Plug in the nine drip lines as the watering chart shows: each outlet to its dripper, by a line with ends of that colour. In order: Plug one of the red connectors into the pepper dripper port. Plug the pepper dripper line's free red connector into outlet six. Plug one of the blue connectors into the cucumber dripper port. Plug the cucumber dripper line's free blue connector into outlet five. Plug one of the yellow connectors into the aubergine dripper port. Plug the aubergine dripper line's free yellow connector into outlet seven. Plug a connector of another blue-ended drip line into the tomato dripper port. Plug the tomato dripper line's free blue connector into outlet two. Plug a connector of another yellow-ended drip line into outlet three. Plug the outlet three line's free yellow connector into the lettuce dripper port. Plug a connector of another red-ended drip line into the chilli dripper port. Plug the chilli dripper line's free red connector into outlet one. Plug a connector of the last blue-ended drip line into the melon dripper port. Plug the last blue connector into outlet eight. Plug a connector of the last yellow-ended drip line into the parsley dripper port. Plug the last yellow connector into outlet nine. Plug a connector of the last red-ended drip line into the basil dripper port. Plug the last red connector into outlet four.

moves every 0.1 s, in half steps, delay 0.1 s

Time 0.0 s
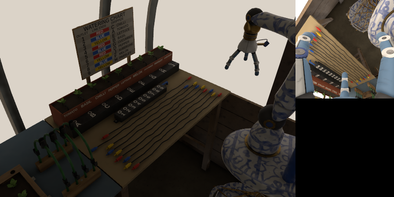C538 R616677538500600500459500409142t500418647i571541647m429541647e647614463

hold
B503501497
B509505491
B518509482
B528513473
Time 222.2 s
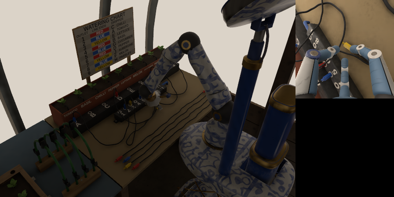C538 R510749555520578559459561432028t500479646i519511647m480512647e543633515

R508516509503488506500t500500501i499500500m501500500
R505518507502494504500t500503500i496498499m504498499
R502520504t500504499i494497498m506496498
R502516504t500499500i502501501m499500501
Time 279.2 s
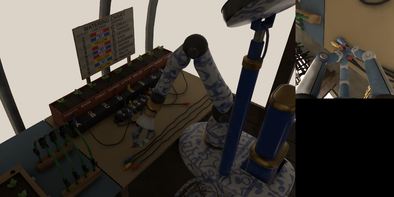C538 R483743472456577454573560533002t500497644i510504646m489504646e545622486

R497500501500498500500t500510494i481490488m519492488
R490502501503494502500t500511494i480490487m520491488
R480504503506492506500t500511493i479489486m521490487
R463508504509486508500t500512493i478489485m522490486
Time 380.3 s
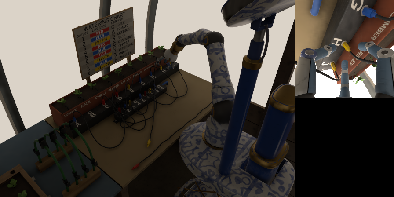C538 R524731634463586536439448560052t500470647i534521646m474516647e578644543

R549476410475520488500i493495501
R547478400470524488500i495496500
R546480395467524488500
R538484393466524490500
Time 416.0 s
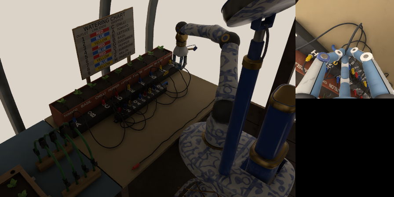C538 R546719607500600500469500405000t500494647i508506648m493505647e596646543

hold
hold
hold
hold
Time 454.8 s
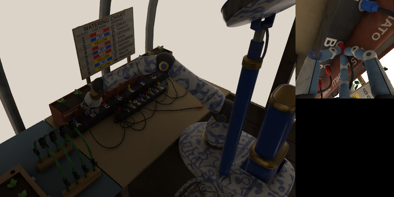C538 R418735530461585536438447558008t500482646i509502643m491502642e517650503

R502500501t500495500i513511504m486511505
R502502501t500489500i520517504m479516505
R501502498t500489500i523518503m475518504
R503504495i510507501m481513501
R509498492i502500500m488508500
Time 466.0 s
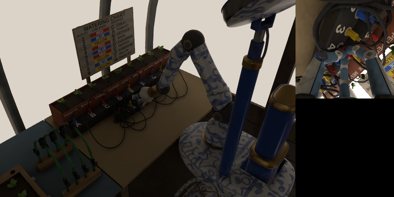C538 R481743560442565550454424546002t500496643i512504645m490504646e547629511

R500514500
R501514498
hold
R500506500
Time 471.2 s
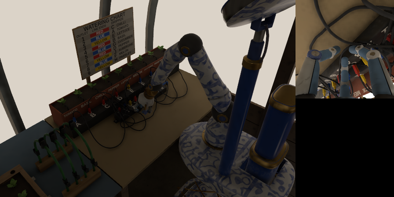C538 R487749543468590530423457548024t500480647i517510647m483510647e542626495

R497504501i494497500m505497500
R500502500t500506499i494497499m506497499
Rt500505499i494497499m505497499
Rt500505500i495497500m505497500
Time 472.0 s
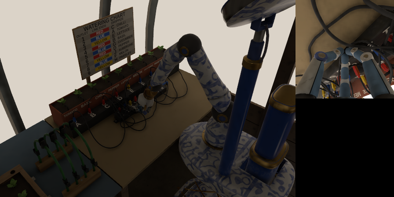C538 R486750544468590530423457548005t500489648i508506649m492506648e541626496

Ri496497498m507495499
Rt500507497i492495496m506496497
Rt500512495i488492493m510493493
Rt500516492i484490489m515491489
Rt500517492i483489488m516489488
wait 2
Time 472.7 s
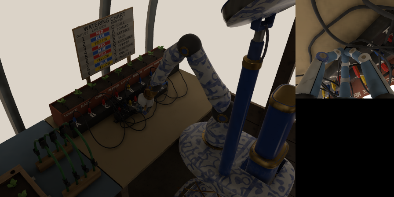C538 R486750544468590530423457548000t500491648i505504648m495505648e541626496

R502496497i482489488
R505494491
R508490486
R510488483
R512486479
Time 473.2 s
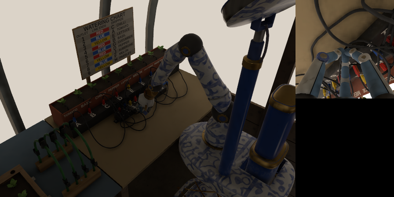C538 R487749542468590530423457548000t500491648i505504649m495505648e542625494

R513484477
R515484478t500515492
R514486480
R509490484
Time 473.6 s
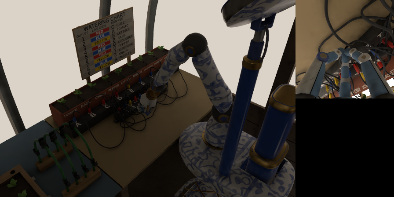C538 R490746537468590530424457548000t500491648i505504649m495505648e545622489

R505492491
R502496497
hold
hold
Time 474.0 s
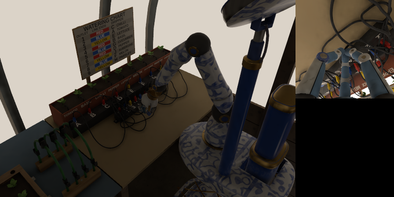C538 R492744535468590530423457548000t500491648i505504649m495505648e547621487

R499492497499498497500
R499484497498494492500
R498474496494488487500
R494464494490482481500
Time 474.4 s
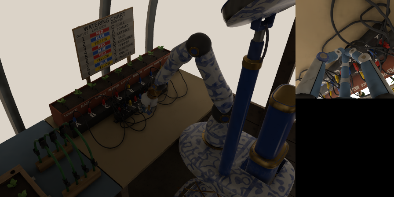C538 R492743534470591528421460547000t500491648i505504649m495505648e548620485

R492456491488478477500
R485454487489474475500
R477460484489470475500
R470468480490470478500
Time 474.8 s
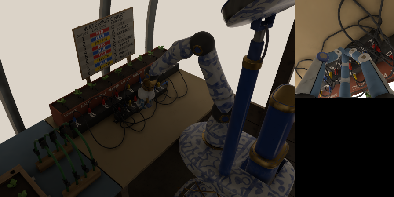C538 R490734532481597516409477535000t500491648i505504649m495505648e551619486

R467478477491470483500
R469486478492474486500
R476490486494480490500
R484494491496488495500
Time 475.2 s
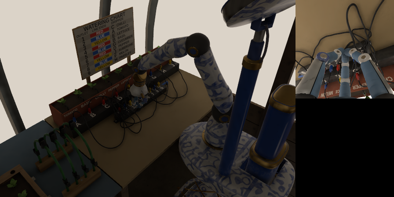C538 R483728527493600507401492515000t500491648i505504648m495505648e546622487

R494496494498494499500
hold
R500500500
hold
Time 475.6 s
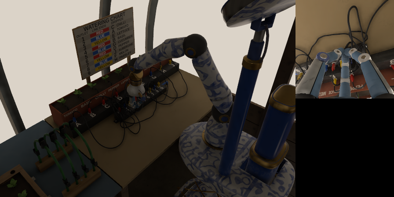C538 R481728525495600505401494509000t500491648i505504648m495505648e544622487

hold
R499492497500502500500
R497482494500506500500
R493468489500510500500
R489456487499512502500
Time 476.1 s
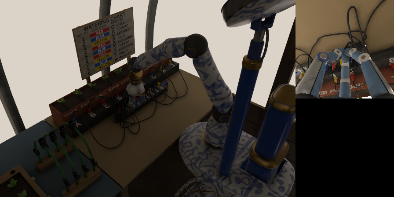C538 R481725524495600505401494512000t500491648i505504648m495505648e545622487

R488448481499516502500
R487446474497522501500
R486452464497528501500
R486464455499530502500
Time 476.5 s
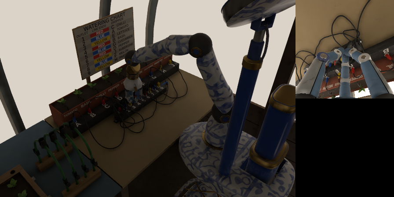C538 R478713519495600504404494526000t500491648i505504648m495505648e548620484

R488476452499530502500
R492488454497530501500
R494494467497522501500
R495498476500514500500
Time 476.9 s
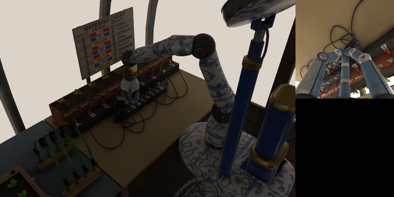C538 R475709509495600505412493547000t500491648i505504648m495505648e550619480

R498498487500508500500
hold
hold
hold
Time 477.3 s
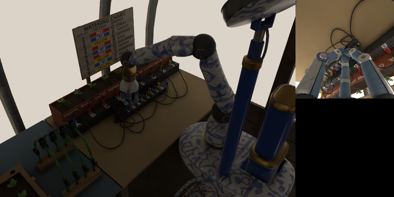C538 R475709507495600505415493552000t500491648i505504648m495505648e551619479

R500510496499502502500
R503522490501504503500
R505538482502506504500
R507552476504510505500
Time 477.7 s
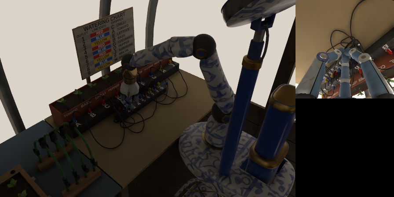C538 R475712506494600505416492553000t500491648i505504648m495505648e551619479

R508566474505512507500
R509574473505512507500
R507578476505512507500
R503578483504510509500
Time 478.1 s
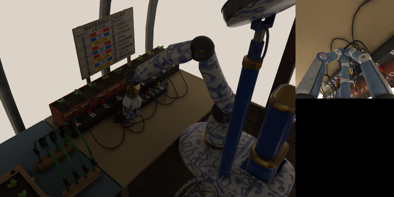C538 R477728500490599510422486560000t500491648i505504648m495505648e549620477

R504578489504508509500
R502576492505508507500
R501568494505506507500
R501558494503504506500
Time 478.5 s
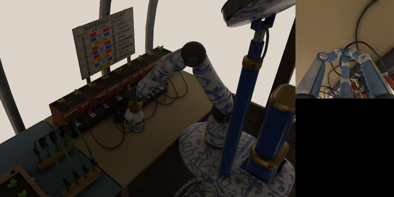C538 R477745498485598514427479565000t500491648i505504648m495505648e541624474

R502540497502504504500
R502526497501502503500
R501512498
hold
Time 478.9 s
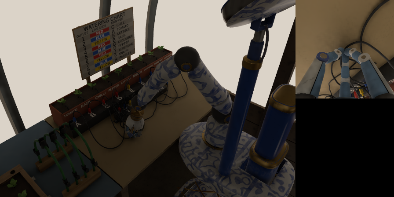C538 R478753497483597516429476566000t500491648i505504648m495505648e535627471

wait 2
Rt500513492i485490489m513490490
Rt500504496i495496494m504496495
Rt500495498i506503498m494502498
Rt500492499i510505499m490504499
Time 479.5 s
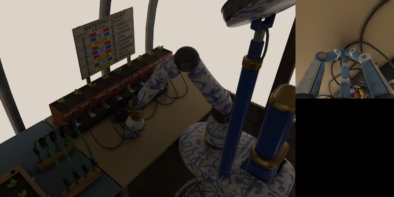C538 R477753497482597516429476566000t500490648i506504647m495505647e535627472

Rt500492499i511506499m488504500
Ri508504501
Rt500498500i504502501m497501501
hold
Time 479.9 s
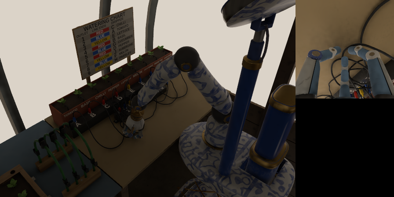C538 R477753497482597516429476566021t500481646i515509646m484509646e535627472

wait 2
R500498500
R500494500
R500484500
R501470498
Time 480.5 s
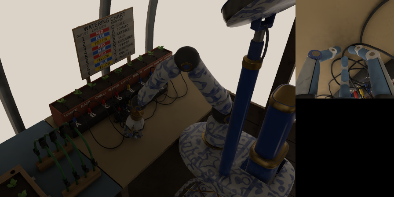C538 R477753497482597516429476566021t500482647i516509647m484509647e535627472

R503454502i500499500
R509440512502500501500e544474495
R517436526e554472503
R529438537503500502500
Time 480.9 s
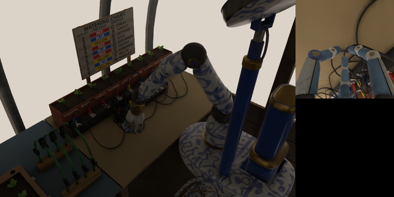C538 R478743498482597516429476566021t500481647i516509647m484509647e543623471

R542442556504502505500
R550450570504502505500
R548462582507500504500
R539476589508500507500
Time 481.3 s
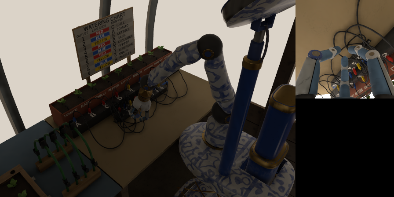C538 R487730510479596519430472566021t500481647i516509647m484509647e557617476

R532492594509500508500
R522506600513500510500
R511516598512500511500i500501500
R503522592510500510500
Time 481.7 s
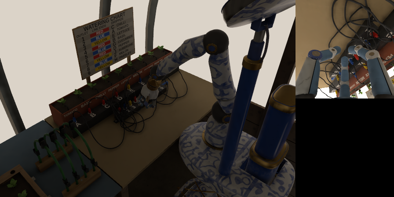C538 R494728531473593525432463563021t500481647i516508647m484509647e562615481

R491526580510500510500
R478530563510500510500
R471532548508500509500
R469530535507500508500
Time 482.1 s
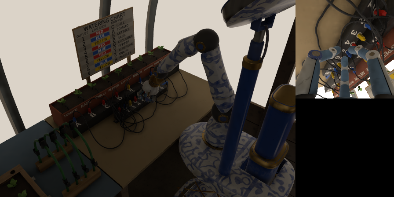C538 R492733549466588532435453560021t500481647i516509647m484509647e554619490

R472524525505500507500
R480516514504500505500
R489508507
R495504502
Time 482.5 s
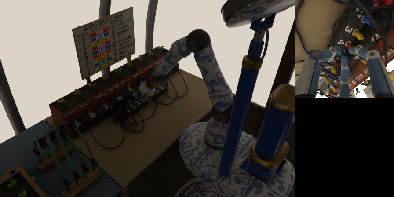C538 R486738555462585535438448558021t500481647i516509647m484509647e549622498

hold
hold
hold
R492502507
